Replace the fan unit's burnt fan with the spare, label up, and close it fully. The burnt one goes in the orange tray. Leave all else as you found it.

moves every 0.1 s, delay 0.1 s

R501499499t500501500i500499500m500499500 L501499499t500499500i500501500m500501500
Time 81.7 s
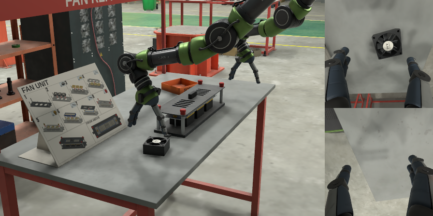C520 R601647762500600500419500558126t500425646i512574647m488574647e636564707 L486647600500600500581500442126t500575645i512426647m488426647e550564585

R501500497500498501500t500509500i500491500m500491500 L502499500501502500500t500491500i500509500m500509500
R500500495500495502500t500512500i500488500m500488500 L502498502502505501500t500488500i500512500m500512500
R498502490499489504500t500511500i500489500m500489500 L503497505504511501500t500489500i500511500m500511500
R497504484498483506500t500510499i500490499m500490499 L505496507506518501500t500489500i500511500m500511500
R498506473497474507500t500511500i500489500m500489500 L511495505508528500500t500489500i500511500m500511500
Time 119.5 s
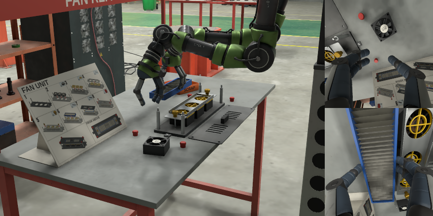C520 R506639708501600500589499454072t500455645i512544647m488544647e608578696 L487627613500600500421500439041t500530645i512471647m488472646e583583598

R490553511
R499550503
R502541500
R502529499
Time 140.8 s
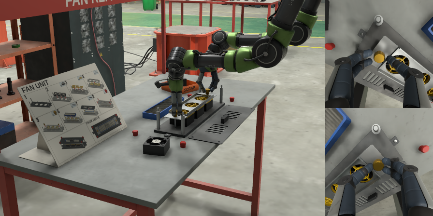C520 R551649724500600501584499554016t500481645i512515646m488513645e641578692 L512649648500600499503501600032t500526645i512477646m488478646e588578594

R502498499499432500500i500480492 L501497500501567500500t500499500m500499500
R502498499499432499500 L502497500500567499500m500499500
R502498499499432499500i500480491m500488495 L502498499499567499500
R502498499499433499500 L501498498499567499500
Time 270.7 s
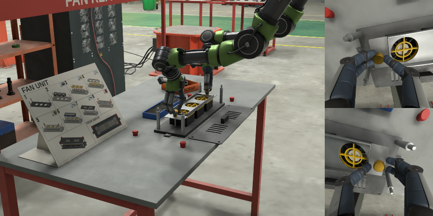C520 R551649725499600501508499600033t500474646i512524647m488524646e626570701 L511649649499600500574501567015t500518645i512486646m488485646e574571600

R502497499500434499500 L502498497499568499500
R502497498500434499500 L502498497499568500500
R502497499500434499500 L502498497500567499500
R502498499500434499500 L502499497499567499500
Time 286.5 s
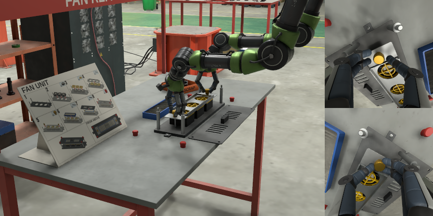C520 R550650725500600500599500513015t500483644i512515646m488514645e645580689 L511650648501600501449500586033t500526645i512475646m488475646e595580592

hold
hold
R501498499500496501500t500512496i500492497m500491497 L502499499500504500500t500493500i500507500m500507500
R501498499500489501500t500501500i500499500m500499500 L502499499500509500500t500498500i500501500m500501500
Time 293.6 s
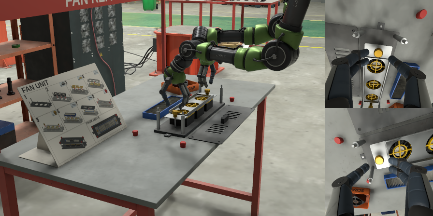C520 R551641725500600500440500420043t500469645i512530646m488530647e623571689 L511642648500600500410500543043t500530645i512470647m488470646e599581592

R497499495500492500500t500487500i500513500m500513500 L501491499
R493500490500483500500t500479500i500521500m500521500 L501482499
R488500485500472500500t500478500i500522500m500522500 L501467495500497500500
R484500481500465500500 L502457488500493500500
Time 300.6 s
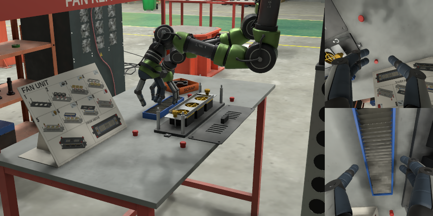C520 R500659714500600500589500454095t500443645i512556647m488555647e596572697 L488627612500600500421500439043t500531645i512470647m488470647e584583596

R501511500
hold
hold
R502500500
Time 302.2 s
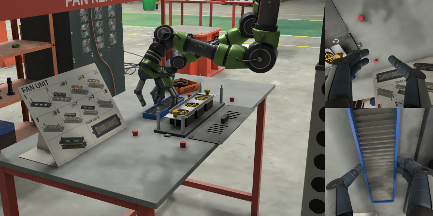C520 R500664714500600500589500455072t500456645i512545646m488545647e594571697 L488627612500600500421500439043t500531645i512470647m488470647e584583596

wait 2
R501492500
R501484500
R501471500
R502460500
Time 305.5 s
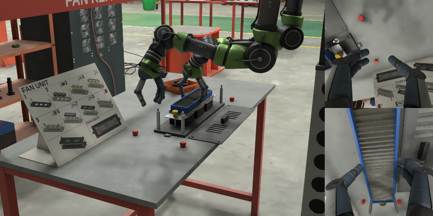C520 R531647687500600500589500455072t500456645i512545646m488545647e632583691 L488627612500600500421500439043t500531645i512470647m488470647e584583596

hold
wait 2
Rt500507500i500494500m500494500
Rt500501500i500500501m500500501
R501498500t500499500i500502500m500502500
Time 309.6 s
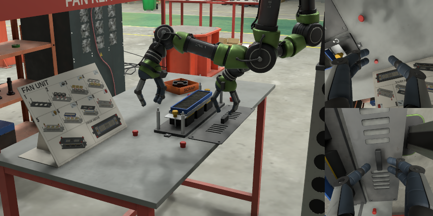C520 R565657670500600500589500455038t500472646i512526646m488527646e655582700 L488627612500600500421500439043t500531645i512470647m488470647e584583596

R501519499
R501514500
R501508500500500500500
hold
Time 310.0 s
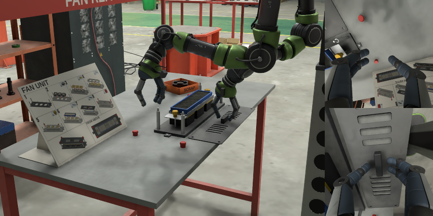C520 R565664669500600500589500455038t500472646i512526646m488527646e653582700 L488627612500600500421500439043t500531645i512470647m488470647e584583596

hold
hold
Rt500504500i500497500m500496500
Rt500505500i500496500
Rt500505500m500495500
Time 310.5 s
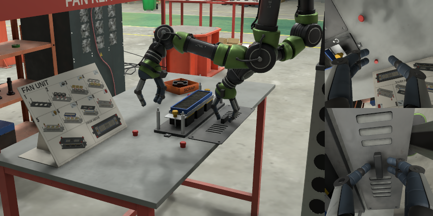C520 R565665670500600500589500455035t500474646i512525646m488526646e653582699 L488627612500600500421500439043t500531645i512470647m488470647e584583596

Rt500505500i500496500m500495500
Rt500505500i500496500m500496500
Rt500505500i500496500m500496500
Rt500505500i500496500m500496500
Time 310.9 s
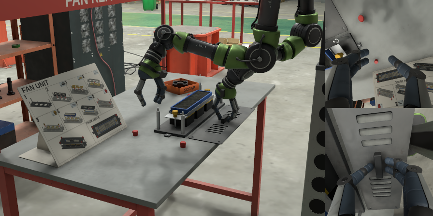C520 R565665670500600500589500455024t500480646i512521646m488520646e653582699 L488627612500600500421500439043t500531645i512470647m488470647e584583596

Rt500505500i500496500m500496500
Rt500505500i500496500m500496500
Rt500503500i500496500m500496500
Rt500500499i500496500m500496500
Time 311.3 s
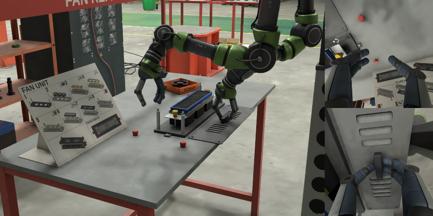C520 R565665670500600500589500455015t500484646i512516646m488516646e653582699 L488627612500600500421500439043t500531645i512470647m488470647e584583596

Ri500496500m500495500
Rt500508498i500496499m500496499
Rt500522490i500487494m500486494
Rt500533481i500478489m500478488
Rt500535478i500475487m500474486
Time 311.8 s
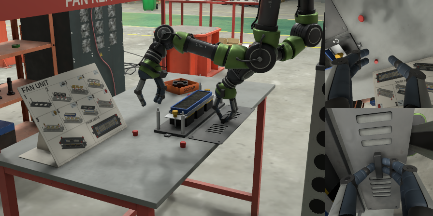C520 R565665670500600500589500455011t500485645i512514646m488514647e653582699 L488627612500600500421500439043t500531645i512470647m488470647e584583596

Rt500533479i500475487
hold
hold
R501492499
R501484499
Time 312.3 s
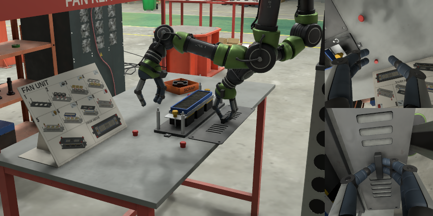C520 R565665670500600500589500455009t500487644i512513646m488513646e653582699 L488627612500600500421500439043t500531645i512470647m488470647e584583596

R500470499
R500458500
R500446500
R501441500
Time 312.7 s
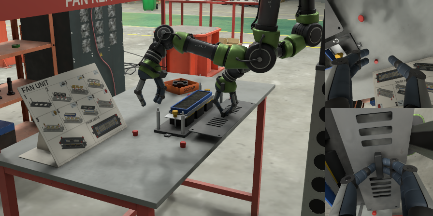C520 R564656670500600500589500455009t500487644i512514646m488513646e655582700 L488627612500600500421500439043t500531645i512470647m488470647e584583596

R499438500
R495439503
R481446510
R466457518
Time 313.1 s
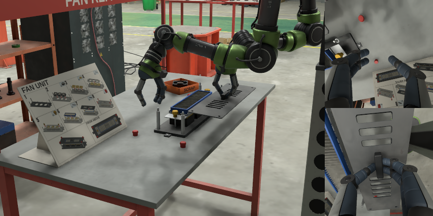C520 R564636670500600500589500455009t500487644i512514646m488514646e657581701 L488627612500600500421500439043t500531645i512470647m488470647e584583596

R450472526t500532481i500474487m500473486
R442486531
R439495533
R442501532
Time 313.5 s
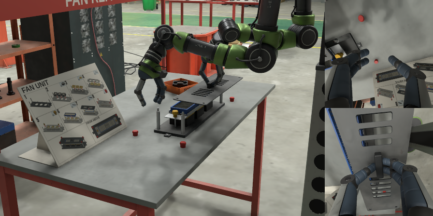C520 R547628678501600500589499455009t500487644i512514646m488513646e647583695 L488627612500600500421500439043t500531645i512470647m488470647e584583596

R454510525
R469518517
R485520509
R494516504
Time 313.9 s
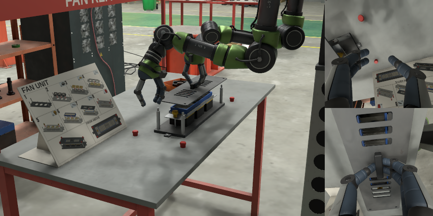C520 R532632686501600500589499455009t500487644i512514646m488513646e633583691 L488627612500600500421500439043t500531645i512470647m488470647e584583596

R500510501
R501505500
hold
hold
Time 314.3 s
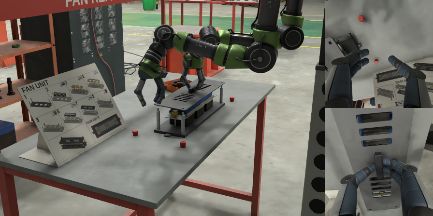C520 R531636687500600500589500455009t500487644i512514646m488513646e632583691 L488627612500600500421500439043t500531645i512470647m488470647e584583596

hold
hold
R500498499499500498500
R500499499499500496500
R499501499499501496500
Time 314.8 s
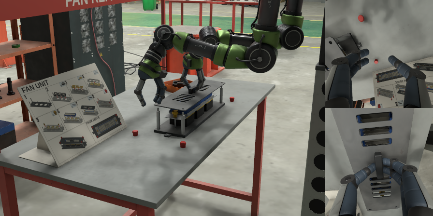C520 R531637687501600500589499455009t500487644i512514646m488513646e632583691 L488627612500600500421500439043t500531645i512470647m488470647e584583596

R500504499t500531482i500474486m500473485
R501507500
R502508500
R502509500
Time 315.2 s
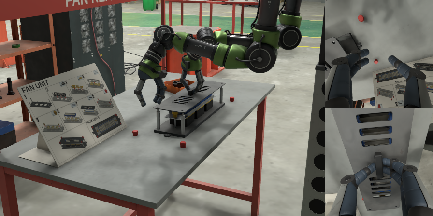C520 R530639687504600499589496454009t500487644i512514646m488513646e630583691 L488627612500600500421500439043t500531645i512470647m488470647e584583596

R502508500
R501505500
hold
hold
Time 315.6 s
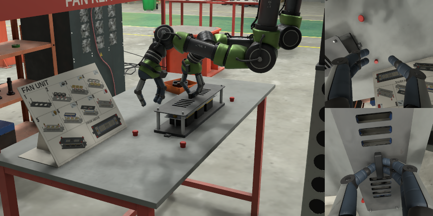C520 R531642687504600499589496454009t500487644i512514646m488513646e630583691 L488627612500600500421500439043t500531645i512470647m488470647e584583596

hold
R501499500t500524488i500479490m500479490 Lt500499500i500502499m500501500
R502498500t500509496i500493497m500492497 L502498500i500501500
Rt500499500i500501500m500501500
R502495500t500498500i500502500m500502500 L501499500
R501484500t500497500i500503500m500503500 L499503502
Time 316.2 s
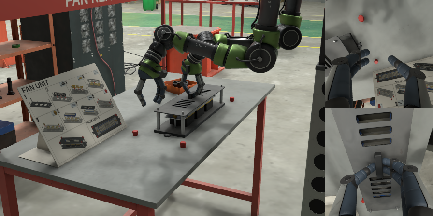C520 R531642687504600499589496454012t500486645i512515646m488514646e630583691 L488626612500600500421500439042t500530645i512471647m488471647e584583596

R501472503500501500500t500497500i500504500m500504500 L498506505
R502470519500509500500t500487500i500512500m500512500 L496510508500499500500
R503476538500518500500t500487500m500512500 L494512511
R504486558501528500500i500509500 L492517514500498500500
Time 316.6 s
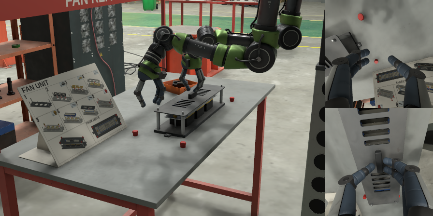C520 R531635688504600499588496452022t500481645i512520646m488520647e630583691 L487628613500600500421500439042t500530645i512471647m488471647e583583596

R503493570501534500500t500495500 L489521517500498500500
R504497576502537501500 L487525520500498500500
R504499578502538501500 L486527522500498500500
R505499579502538501500 L485528523500497500500
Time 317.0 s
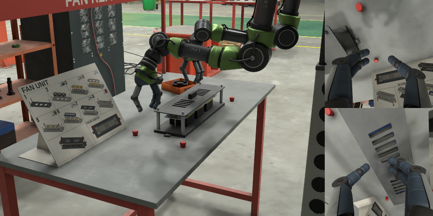C520 R531632709503600498566496425041t500470645i512528646m488529647e627582693 L484635618500600500422500437042t500530645i512471647m488471647e578582599

R504499579502538501500 L485529523
R504499578502538500500 L485528523500498501500
R504501577502538500500 L486527522500498501500
R504510572502535500500 L487524520500498501500
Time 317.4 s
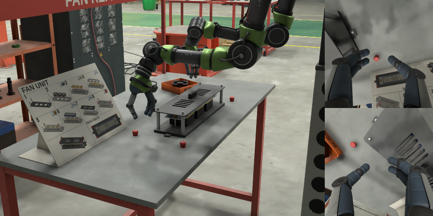C520 R532632735501600498528498404042t500470645i512529646m488529647e620581697 L478645626501600500424500435042t500530645i512471647m488471647e570581603

R504521563502531501500 L489522518500498500500
R503537544502522500500 L491518515500498500500
R503547526502513500500 L492515513
R502551510 L494512509
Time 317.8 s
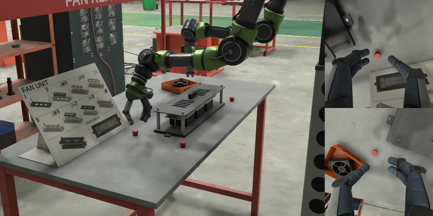C520 R532638757500600499491499400042t500470645i512529646m488529647e610577705 L474653632500600499425500434042t500530645i512471647m488471647e563579607

R502547503 L496509507501499500500
R501536499 L497506505
R501524499 L497505505
R501513499 L498504503
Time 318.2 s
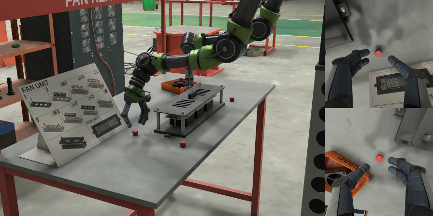C520 R532654759501600500487500401042t500470645i512529646m488529647e606576707 L472657635500600500426500433042t500530645i512471647m488471647e559577610

R501506500 L499502502
R501503499
hold
L501499500
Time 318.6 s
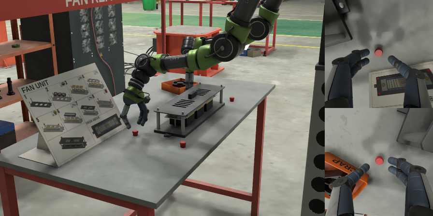C520 R532658759500600500487500401042t500470645i512529646m488529647e605575708 L471658636501600500426500433042t500530645i512471647m488471647e558576610

hold
hold
R501499500
hold
L501499499
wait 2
R500508499 L501508499500500501500
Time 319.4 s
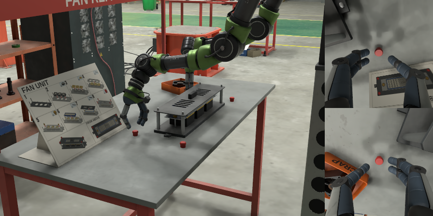C520 R532658759500600500487500401042t500470645i512529646m488529647e605575708 L471658636500600500426500433042t500530645i512471647m488471647e557576610

R499516499500500501500 L501516499
R499521500 L501521499
R500519500 L501519499
R500512500 L501512499500499500500
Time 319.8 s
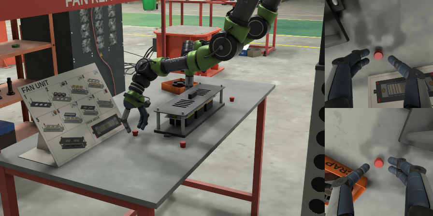C520 R532663759500600500487500401042t500470645i512529646m488529647e603574709 L471663636500600500426500433042t500530645i512471647m488471647e556576611

hold
hold
hold
hold
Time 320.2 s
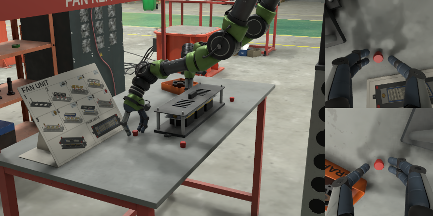C520 R532665759500600500487500401042t500470645i512529646m488529647e602574709 L471665636500600500427500432042t500530645i512471647m488471647e555575612

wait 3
L501499500
R501499499
hold
hold
Rt500507500i500492500m500492500 Lt500492501i500509500m500509500
Rt500511500i500489500m500488500 Lt500489501i500513500m500512500
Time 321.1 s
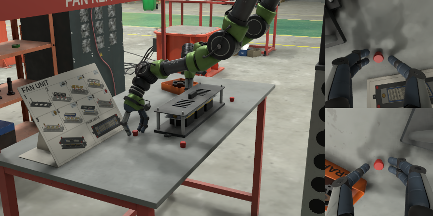C520 R532665759500600500487500401042t500470645i512529646m488529647e602574709 L471665636500600500427500432042t500530645i512471647m488471647e555575612

Rt500511500i500488500m500488500 Lt500488500i500513500m500512500
Rt500511500i500489500m500488500 Lt500491500m500508500
Rt500502499i500498499m500497499 Lt500492497i500506498m500506498
Rt500510496i500492497m500492497 Lt500484493i500512495m500512495
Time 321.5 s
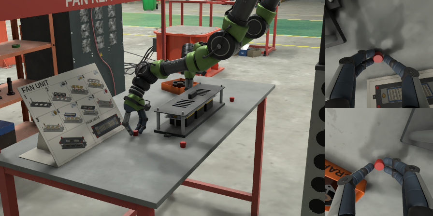C520 R532665759500600500487500401019t500481645i512517647m488517647e602574709 L471665636500600500427500432018t500518646i512483647m488482647e555575612

Rt500519491i500485494m500486494 Lt500476487i500519491m500519491
Rt500524488i500481492m500482492 Lt500476487i500520491m500520491
Rt500522489m500482492 Lt500477489
Rt500521490i500481492m500481492 Lt500478489
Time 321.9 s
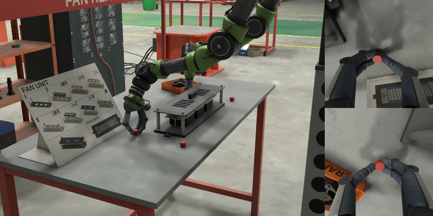C520 R532665759500600500487500401014t500485643i512516646m488515646e602574709 L471665636500600500427500432013t500514644i512485646m488484646e555575612

Rt500520491i500480492
Li500520491m500520491
hold
hold
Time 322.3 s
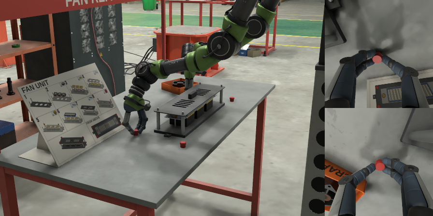C520 R532665759500600500487500401013t500485643i512516646m488515646e602574709 L471665636500600500427500432013t500514644i512485646m488484646e555575612

R501493499 L501493500
R501484499 L501484500
R501472499 L501471500
R502461500 L501460499
